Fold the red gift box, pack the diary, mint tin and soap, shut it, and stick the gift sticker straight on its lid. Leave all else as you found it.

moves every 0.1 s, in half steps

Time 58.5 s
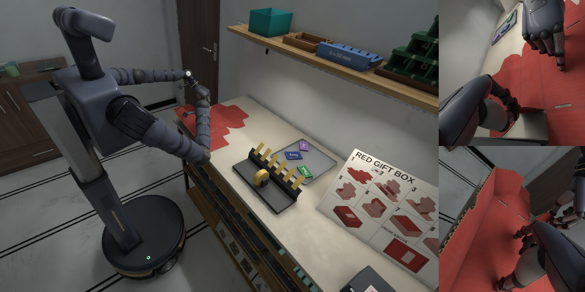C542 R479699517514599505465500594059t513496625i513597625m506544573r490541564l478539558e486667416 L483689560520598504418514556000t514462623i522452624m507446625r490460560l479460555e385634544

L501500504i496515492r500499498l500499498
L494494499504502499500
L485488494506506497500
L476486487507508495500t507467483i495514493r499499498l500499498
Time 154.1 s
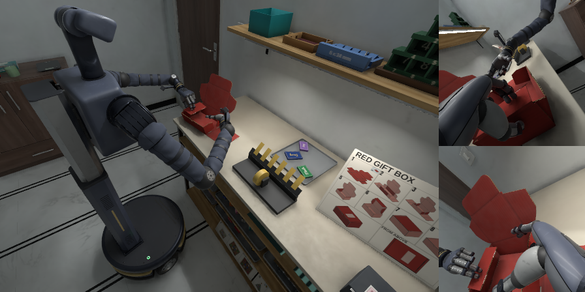C542 R500672509428520567569509572096t515488623i524605624m506606625r490540566l479539560e491667384 L460684540532588466439547564042t515483624i524425625m507426625r490459565l478460559e360641546

hold
hold
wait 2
Rt500501501l502497501
Rt499491497l501500506
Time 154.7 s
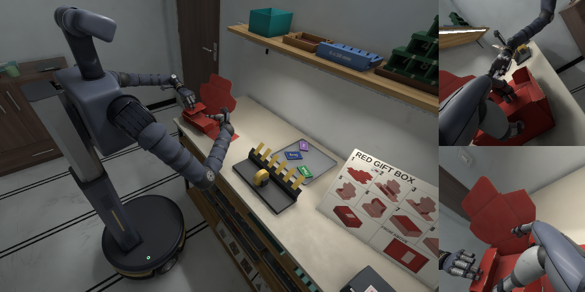C542 R500672509429519568570510571096t515488623i524605624m506606625r490540566l479537561e491667384 L460684540532588466439547564042t515483624i524425625m507426625r490459565l478460559e360641546

Rt498483492l500501507
Rt498483492l498501507
Rt499489494l498502507
Rl499502507
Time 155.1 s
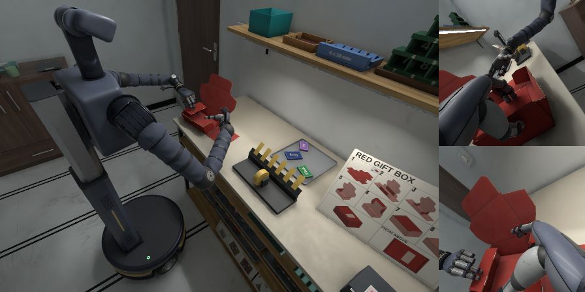C542 R500672509429519568570510571096t513472615i524605624m506606625r490540566l477539570e491667384 L460684540532588466439547564042t515483624i524425625m507426625r490459565l478460559e360641546

Rl499503507
Rl500504507
Rl500505507
Rl500505507
